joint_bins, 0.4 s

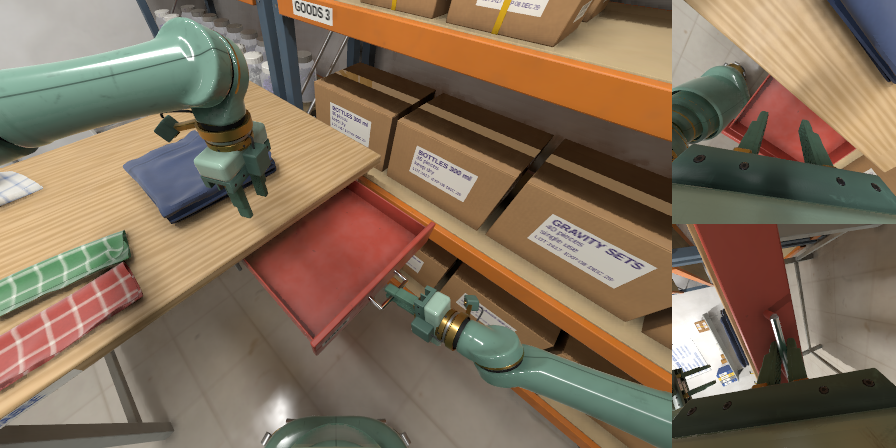R joints 17 56 -58 121 -35 -18 -10, 412 -124 722, 65 66 -37, -26 -26 -93, 10. L joints 106 37 -87 106 132 -116 0, 497 146 927, -1 0 -100, 95 -31 -1, 44. Torso joints 223. Base. Head 0 52. Camera 193 0 1248, 61 0 -79, 0 -100 0

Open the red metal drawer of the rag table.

121 130 134 130 122 131 131 15 128 128 128 128 128 128 128 102 128 128 128 128 128 128
